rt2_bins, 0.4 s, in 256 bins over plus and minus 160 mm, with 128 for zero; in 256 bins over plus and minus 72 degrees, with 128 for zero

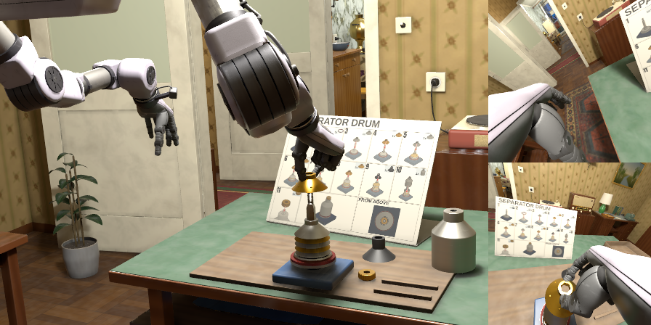R 308 -387 230, 27 26 -93, 65 -76 -3, 10, tips 14 28 124, 22 62 125, 5 44 63, -12 43 55, -28 40 51. L 635 25 224, 0 0 -100, -100 0 0, 96, tips 15 12 123, 26 -105 124, 5 -106 125, -16 -106 122, -40 -102 103. Base. Camera -1055 -567 575, 95 22 -22, 21 -98 -6

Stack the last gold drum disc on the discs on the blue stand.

0 129 128 106 129 127 123 255 128 128 128 128 128 128 128 128 128 128 128 128 128 128 128 128 128 128 128 128 128 0 128 128 128 128 128 128 128 128 128 128 128 128 128 128 128 128 128 128
